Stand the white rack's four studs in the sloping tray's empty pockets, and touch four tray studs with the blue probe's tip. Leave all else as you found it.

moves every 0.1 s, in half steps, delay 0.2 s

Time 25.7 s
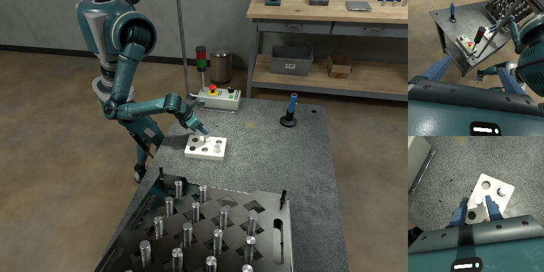C543 R493682456550583525545500411042e399660467 L464587619529561426411488455110e389599668

R506506504
R514514507
R522526510
R526538508
R516548506
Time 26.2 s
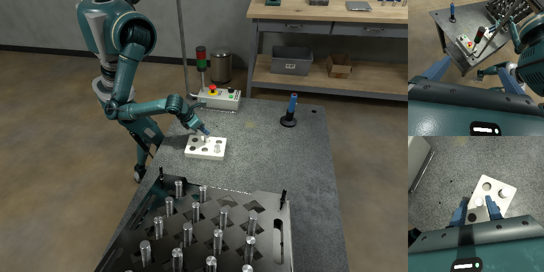C543 R495684457550583525545500411042e399661467 L464587619529561426411488455110e389599668

R505552502
R498542501
R498526501
R500512500
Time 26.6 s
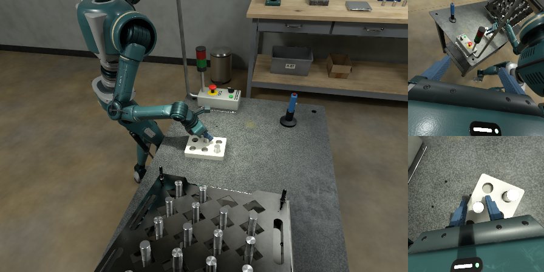C543 R497695458550583525545500411042e401663470 L464587619529561426411488455110e389599668

hold
R500500500
R500500500501500502460
R500500500501500502460
R500500500500500500460
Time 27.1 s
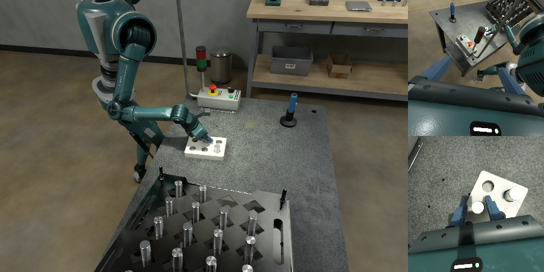C543 R497696458550583525545500411042e401663470 L464587619529561426411488455110e389599668

R500500500500500500467
hold
R500500500
hold
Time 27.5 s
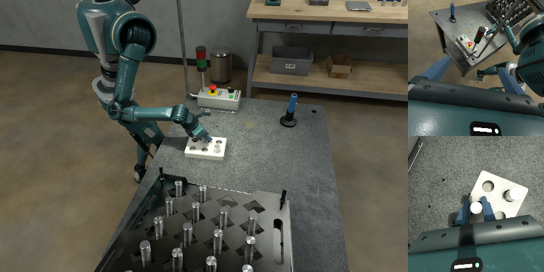C543 R497696458550583526545501411025e401663470 L464587619529561426411488455110e389599668

hold
R500488500
R500470500e503500497
R500444500
R503422497500502500500
R506412478497506499500
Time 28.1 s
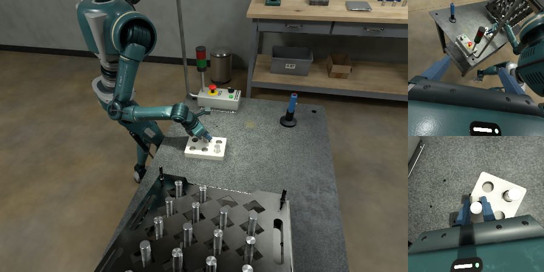C543 R497693458549583526545501411024e401663470 L464587618529561426411488455110e389599668

R511416456495512498500
R518438427493520499500e532486462
R524462405491526500500
R527478392488530499500
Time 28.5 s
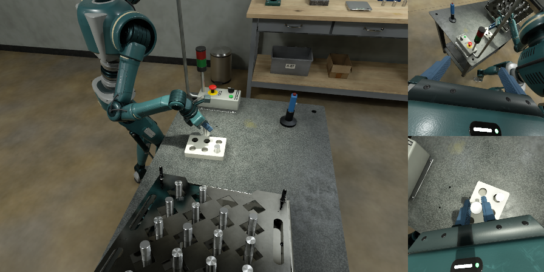C543 R498676453551583522541499409024e404660462 L464587619529561426411488455110e389599668

R525484388488532499500
R525486388488532497500
R525486387486532497500e536486473
R525486387487532499500e541486473
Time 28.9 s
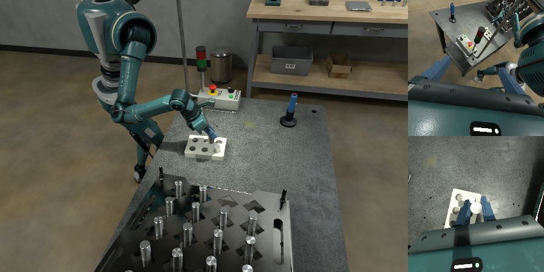C543 R504670429554584503519491402024e413655453 L464587619529561426411488455110e389599668

R525486387488532499500e543482473
R525486387488532499500e541478473
R523486387486532497500
R521486388487530499500
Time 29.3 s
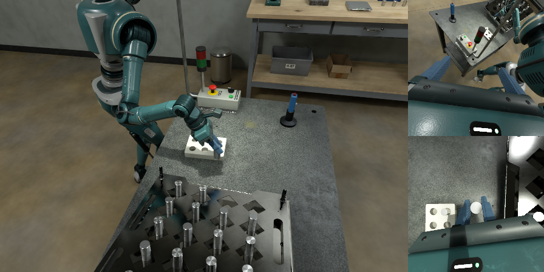C543 R509667408554583486499484401024e419653449 L464587619529561426411488455110e389599668

R517488390488528499500
R507492396491520500500
R497498408493514499500
R493502433
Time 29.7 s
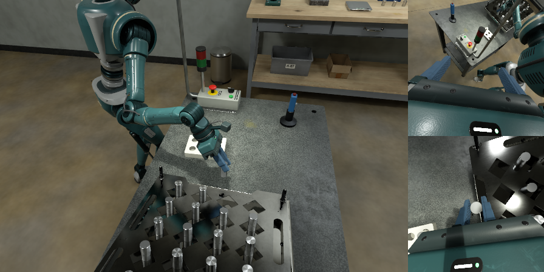C543 R514665384550581468478476405024e429646442 L464587619529561426411488455110e389599668

R491504460
R494502481
R497500493
R501500497
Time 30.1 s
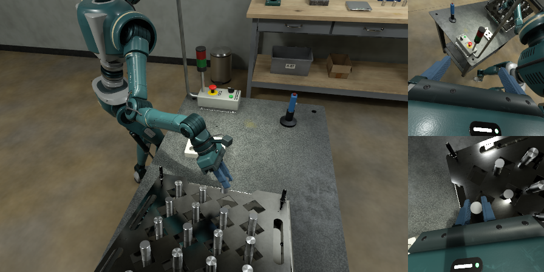C543 R513665369548579463472474408024e433641439 L464587618529561426411488455110e389599668

R499500498
Re505504502
hold
hold
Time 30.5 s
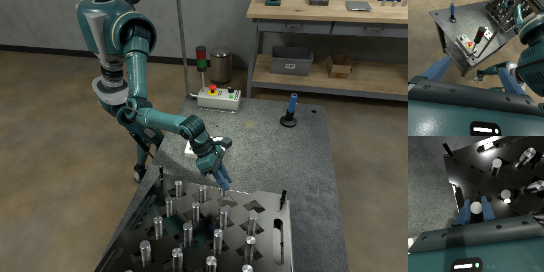C543 R513665369548579463472474408024e433641439 L464587619529561426411488455110e389599668

R507504497
R514510492
R517524488
R513536485498502501500
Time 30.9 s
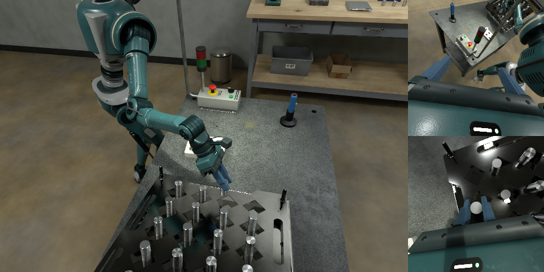C543 R513665368548579463472474408024e435641439 L464587619529561426411488455110e389599668

R508540488
R504536494
R500528500
R499520503500500500518
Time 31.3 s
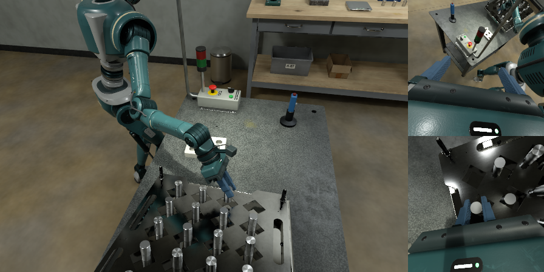C543 R516672366547579462471473408024e437641439 L464587618529561426411488455110e389599668

R500510500
R500504500
hold
hold
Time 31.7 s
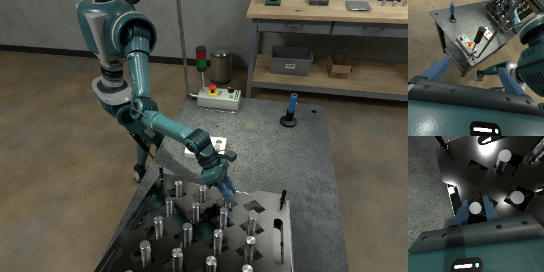C543 R516676366547579462471473408037e438642440 L464587619529561426411488455110e389599668

hold
R499490503
R501476506
R502456514502498499500
R504442524e495498498
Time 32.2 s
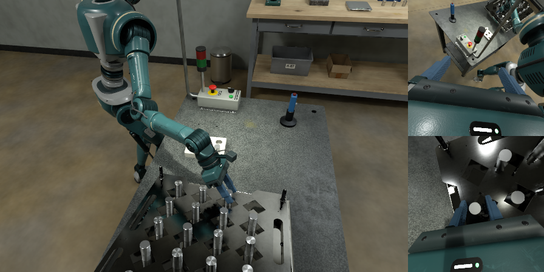C543 R516676366547579462471473408042e437642440 L464587618529561426411488455110e389599668

R500454544504496498500
R493476564505492498500
R486500583509490496500
R485514596513488494500
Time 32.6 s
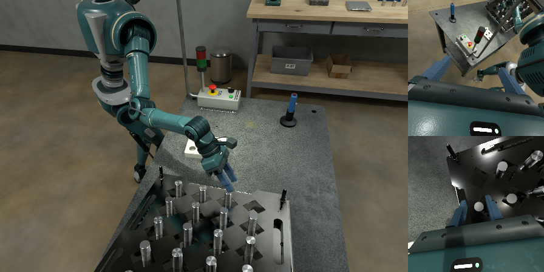C543 R516666371549579463472474407042e435642440 L464587619529561426411488455110e389599668

R484522603513486494500e459548540
R483522606513486494500
R483522606513486494500
R482522604515486494500
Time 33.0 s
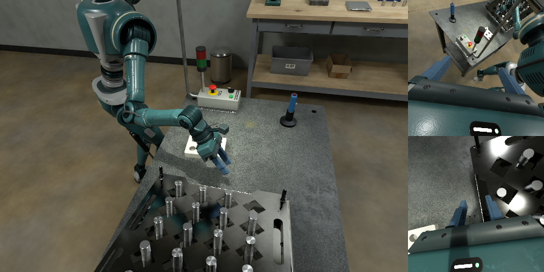C543 R513667391554580473479482404042e426650446 L464587618529561426411488455110e389599668

R482524604515484494500
R482524604513486494500e462536554
R482524604513486494500e465534559
R482528604511488495500e463530560
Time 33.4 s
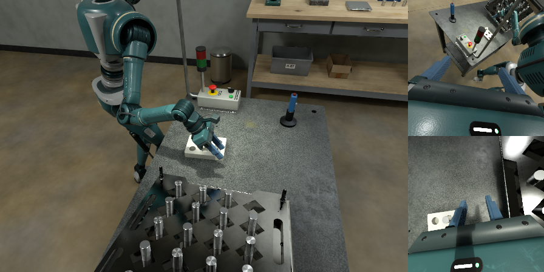C543 R509671412560579486489491401042e417658455 L464587618529561426411488455110e389599668

R484534592509490496500e463524555
R487536575507494497500e469522553
R492530552504496498500
R495520528
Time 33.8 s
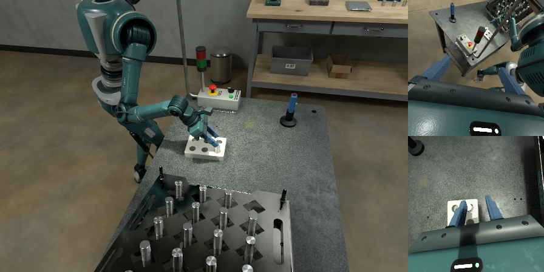C543 R505677433563577497496499400042e410664467 L464587619529561426411488455110e389599668

R497510512
R501504506
R501502502
hold
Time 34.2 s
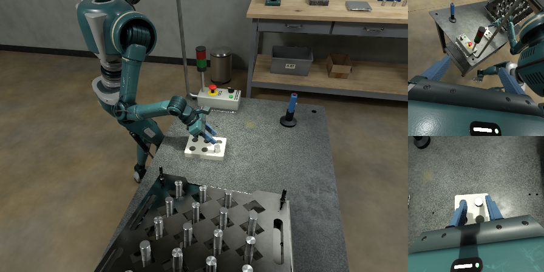C543 R504681441564577499498500400042e406666473 L464587619529561426411488455110e389599668

hold
hold
R506506499
R517512499
R525526498499500498500
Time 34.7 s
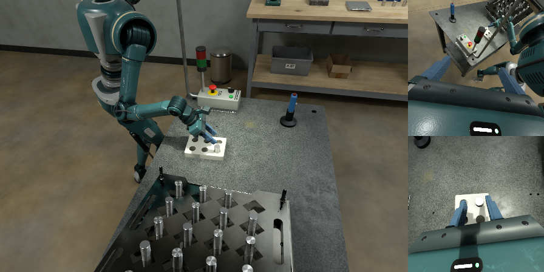C543 R504682441564577499498500400042e406666473 L464587619529561426411488455110e389599668

R526538495
R516548497
R506550499
R501542502
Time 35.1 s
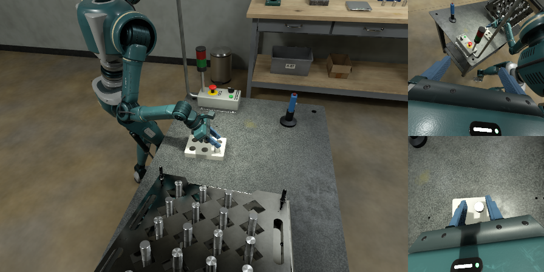C543 R509688440564577499498500400042e409667473 L464587619529561426411488455110e389599668

R500526500
R498512501
R500504500
R500500500
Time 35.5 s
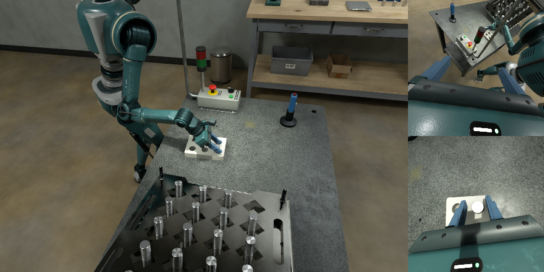C543 R509695440564577499498500400042e409668476 L464587619529561426411488455110e389599668

R500500500500498500460
R500500500500500500460
R500500500500500500460
R500500500500500500467
hold
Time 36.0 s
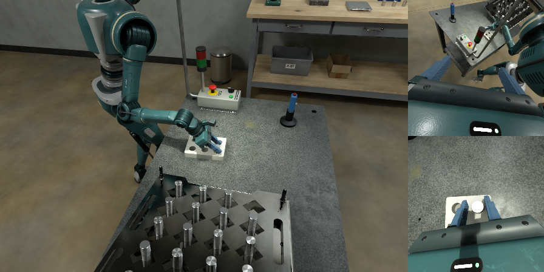C543 R509696440564576499498500400033e409668476 L464587619529561426411488455110e389599668

hold
hold
hold
R500486500e504502500
R500468500e507500495
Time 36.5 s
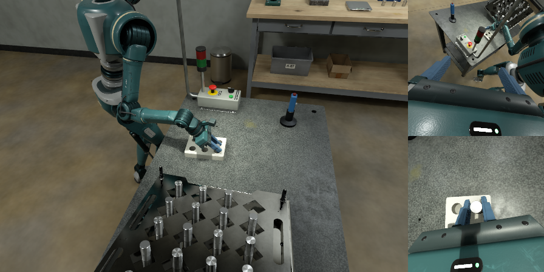C543 R509696440564576499498500400024e409668476 L464587619529561426411488455110e389599668

R502440499
R504418494500502500500
R511410475497506499500
R520416452496510500500
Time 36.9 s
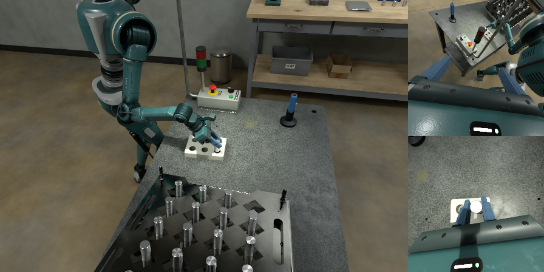C543 R509687440564577499498500400024e410668474 L464587619529561426411488455110e389599668

R533442425492518501500e553482451
R541464404489524500500e560484458
R545478393487526499500
R544482391487526499500
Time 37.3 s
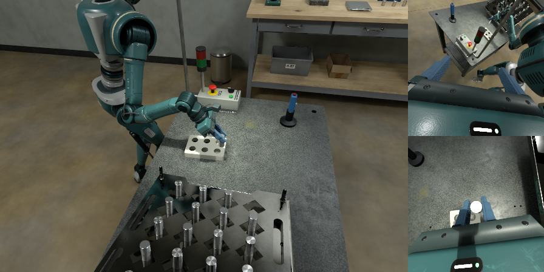C543 R516671425563576487486495401024e421663462 L464587618529561426411488455110e389599668

R544484391487526499500
R544484391487526499500
R544484391485526500500
R544484391485528500500e540442447
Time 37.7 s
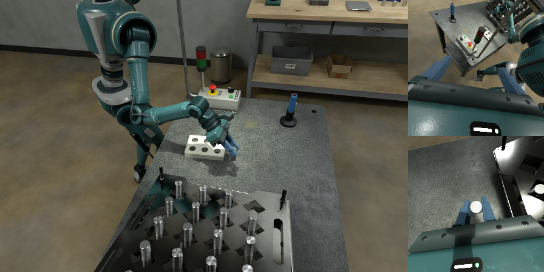C543 R524668405560575471471487405024e430659455 L464587619529561426411488455110e389599668

R540484391487526499500e528424435
R535486391487524499500e528414435
R522492395488518499500e531424451
R508496403493512499500e529436467
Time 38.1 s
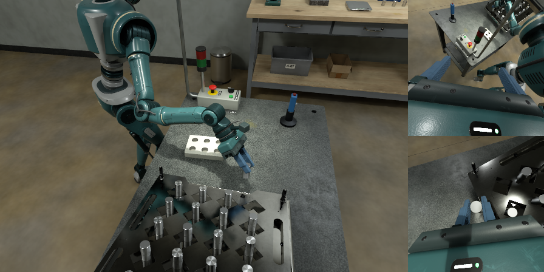C543 R533665382553571454454479414024e439647444 L464587618529561426411488455110e389599668

R497500429496506500500e520456480
R492502458497504499500e508474488
R493502479
hold
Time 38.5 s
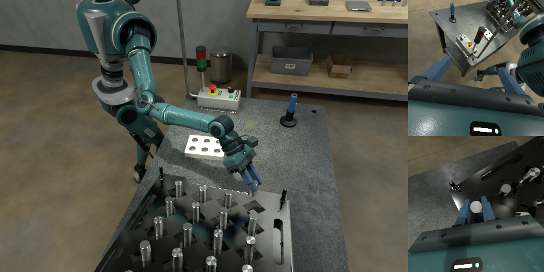C543 R535664365549569447447475419024e446633437 L464587618529561426411488455110e389599668

R499502498
R499502498
hold
hold
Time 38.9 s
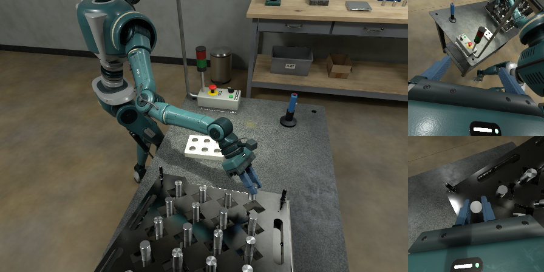C543 R534665363549569446446475419024e446632436 L464587619529561426411488455110e389599668

hold
R504504494
R507512490
R509526485
R508536483
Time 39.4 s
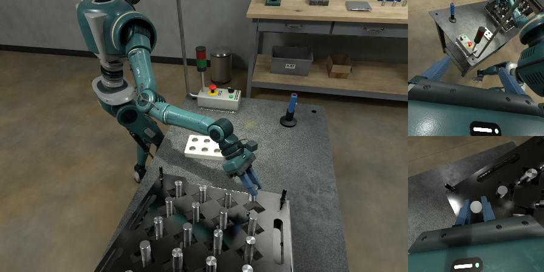C543 R535666362549569446446475419024e448631436 L464587619529561426411488455110e389599668

R505538487
R502534495
R500526500
R499518503500500500518
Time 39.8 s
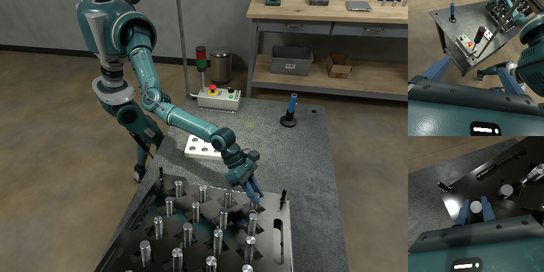C543 R536673359549569446446475419024e452631437 L464587618529561426411488455110e389599668

R498510501
hold
R500500500
hold
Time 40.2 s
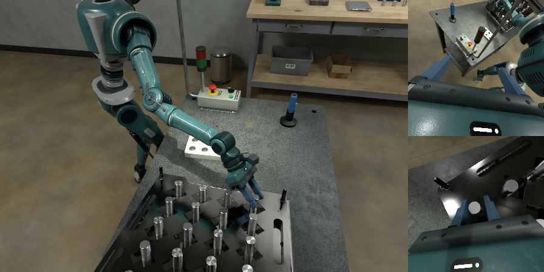C543 R536676360549569446446475419040e452632438 L464587619529561426411488455110e389599668

hold
R501490502
R501476506
R501452513
R501430517500500500510
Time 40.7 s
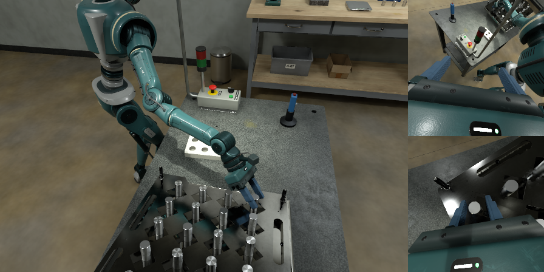C543 R536674360549569446446475419042e451631437 L464587618529561426411488455110e389599668

R496412517
R487408515e477488488
R479412511e480490489
R478422510
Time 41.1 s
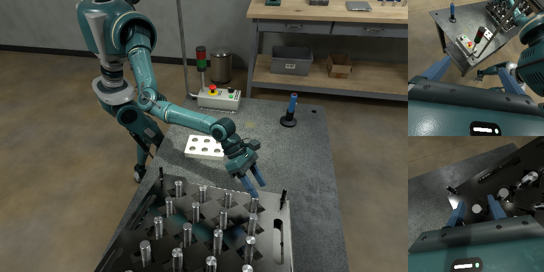C543 R535659363549569446446475419052e446629434 L464587619529561426411488455110e389599668

R484444507
R491466504
R496484500
hold
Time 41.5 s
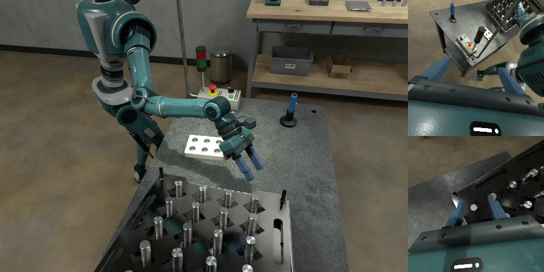C543 R531645365549569446446475419052e443627433 L464587619529561426411488455110e389599668

R500500500
hold
B500500501
B500501511
B500501528
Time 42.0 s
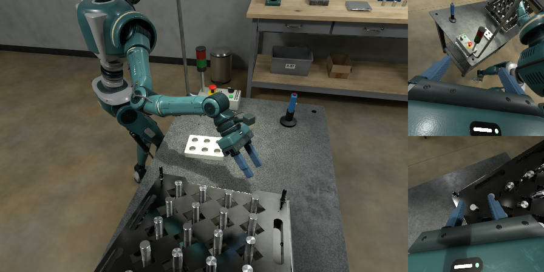C543 R531643365549569446446475419052e443627433 L464587619529561426411488455110e389599668

B501501545
B501501553
B501502551
B501502538
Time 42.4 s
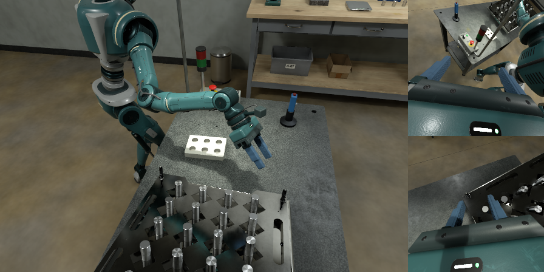C543 R547643380554569451454475415052e455627441 L456587626536561429416488447110e375599668

B501501518
hold
hold
hold
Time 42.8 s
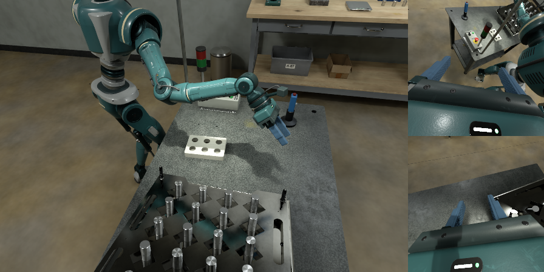C543 R561643397558569456462475411052e462627447 L448587633542561433421488440110e365599668

hold
hold
hold
hold
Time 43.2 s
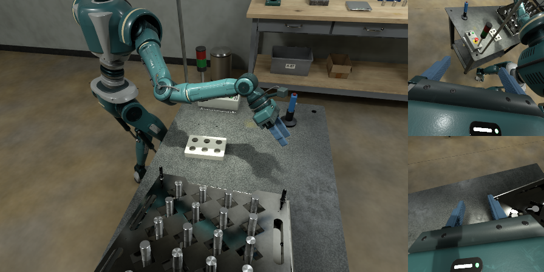C543 R560643396558569456462475411052e462627446 L449587633542561433421488440110e366599668

R502502504
R507506512503498501500
R515512524
R525518537505496502500
R531524552507494501500e519510514
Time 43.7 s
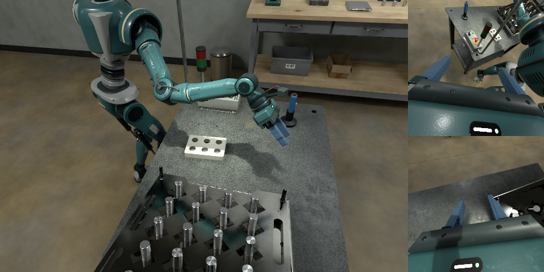C543 R561644398558569457463476410052e462627447 L449587633542561433421488440110e366599668

R537528565510492502500e525512517
R543532577510490502500e528512518
R550530589511490504500e531506521
R551528602511488504500e536506523
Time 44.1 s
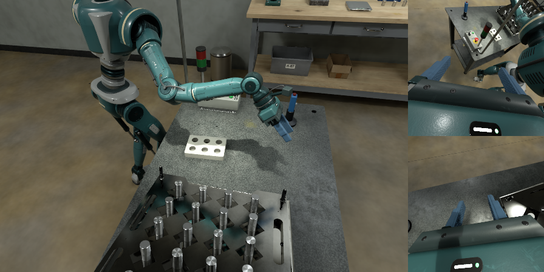C543 R568650409559572464467480408052e467629450 L449587633542561433421488440110e366599668

R553524610512488503500e538506527
R551520617512488503500e539504529
R551512622511486504500e540498531
R547506623508486503500e541494530
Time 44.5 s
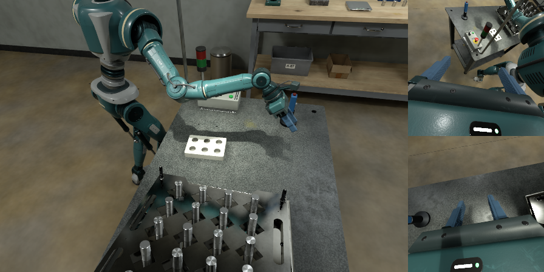C543 R578655428559576473474486404052e473630454 L449587633542561433421488440110e366599668

R542500621510488502500e541490530
R536494617510490502500e540490531
R531490611508494503500e540484531
R525488603508498503500e539480529
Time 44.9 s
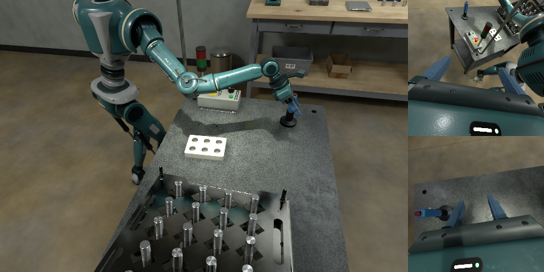C543 R589656457559579484484493402052e484628462 L449587633542561433421488440110e366599668

R521482593508500503500
R518480582508500503500
R515476570507502501500
R510476559504504500500e522474516
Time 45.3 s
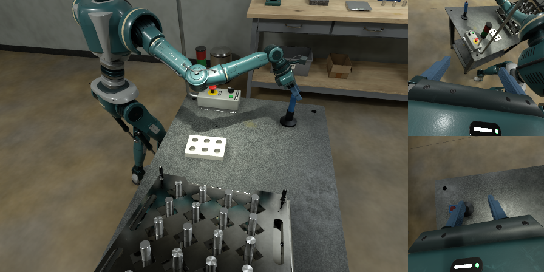C543 R593654476558581489485497401052e490625467 L449587633542561433421488440110e366599668

R507474547503506501500e520468511
R504476535503508501500e517470510
R503478527503510501500e516474511
R504478518500510500500e510474507
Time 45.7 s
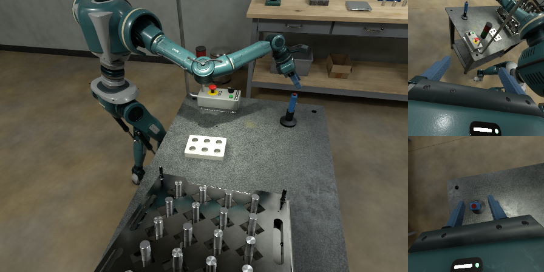C543 R596649489556582489482499402052e495619471 L449587633542561433421488440110e366599668

R502480510500510500500e509476505
R500482504500508500500e507476501
R498486501500508500500e504480498
R500488500500508500500e503486501
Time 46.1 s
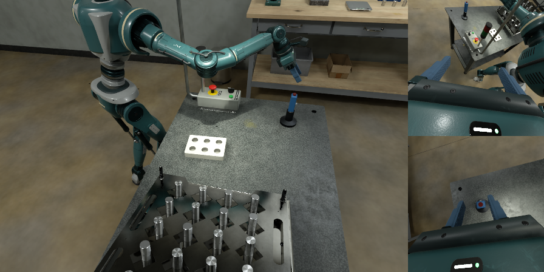C543 R596644493555582485474500403052e498612472 L449587633542561433421488440110e366599668

R499490498500508500500e500490500
R499492498e499490498
R499496498500504500500
hold
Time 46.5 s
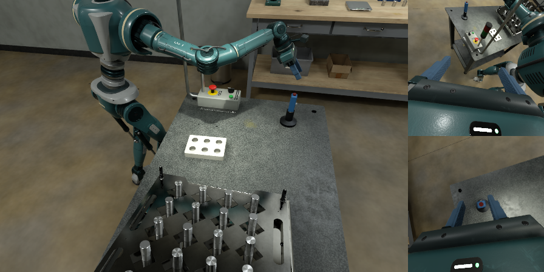C543 R596641493554582482469500405052e499610472 L449587633542561433421488440110e366599668

R500500500
hold
hold
R500510500
R500524500
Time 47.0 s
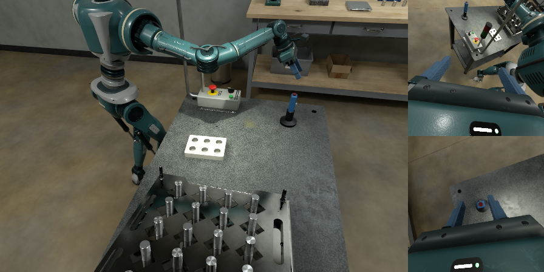C543 R596641493554582481467500405052e499610473 L449587633542561433421488440110e366599668

R500544500
R500556500
R500548500
R500530500
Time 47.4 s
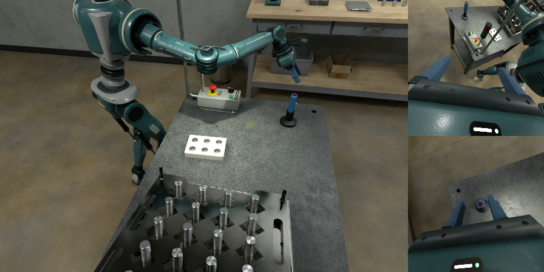C543 R596647493554582481467500405052e499610472 L449587633542561433421488440110e366599668

R500514500501500497500
R500508500
hold
hold
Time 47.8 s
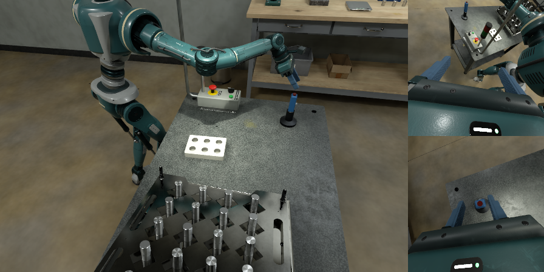C543 R596653493555582482468500405052e498612472 L449587633542561433421488440110e366599668

hold
R502504499499498498500
R505508498497496493500
R510512493496496486500
R511518491495496485500
